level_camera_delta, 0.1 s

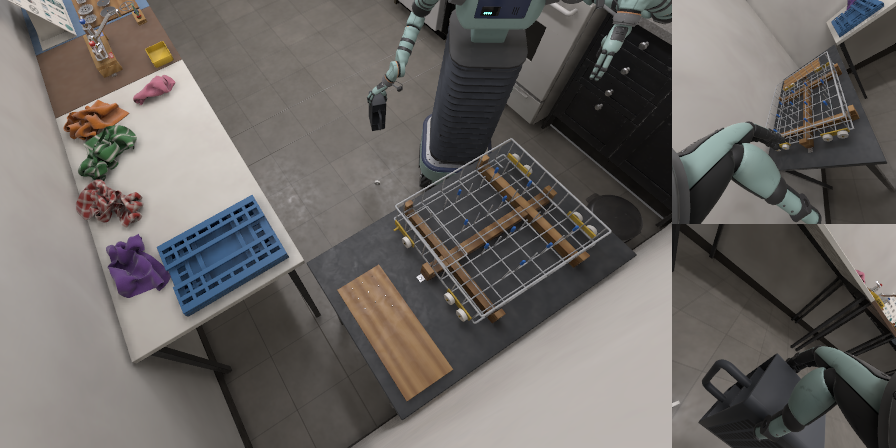R 79 1482 1441, 1 100 0, -99 1 -13, 70, tips 11 -1 105, 20 83 106, 7 80 106. L 713 876 936, 0 100 0, 39 0 92, 81, tips 12 10 103, 20 -89 104, 5 -89 105. Base. Camera 2101, -9 89 44, 100 10 0

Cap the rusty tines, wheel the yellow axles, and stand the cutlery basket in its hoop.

R504510519498514498485t502533498i499489502m499479497 L500500500500500500500t500500500i500501500m500500500 B500500500
